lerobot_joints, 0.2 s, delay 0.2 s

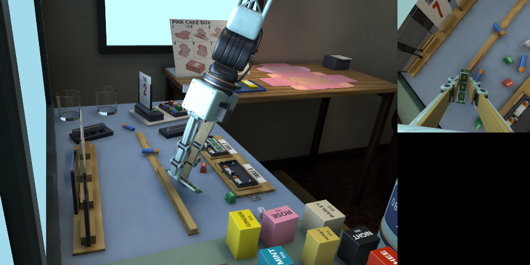R joints 8 37 125 95 9 -60, 749 -50 931, 33 11 -94, -61 -73 -30, 27. Torso joints 163. Base. Camera 771 753 1402, -7 -91 -41, -100 5 7
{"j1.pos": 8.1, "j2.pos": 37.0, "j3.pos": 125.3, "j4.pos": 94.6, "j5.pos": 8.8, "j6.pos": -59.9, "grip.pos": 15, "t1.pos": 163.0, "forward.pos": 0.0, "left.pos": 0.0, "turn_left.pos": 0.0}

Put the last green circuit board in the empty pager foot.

{"j1.pos": 9.6, "j2.pos": 35.8, "j3.pos": 126.7, "j4.pos": 63.7, "j5.pos": 7.9, "j6.pos": -24.2, "grip.pos": 14, "t1.pos": 163.0, "forward.pos": -0.1, "left.pos": -0.1, "turn_left.pos": 0.0}
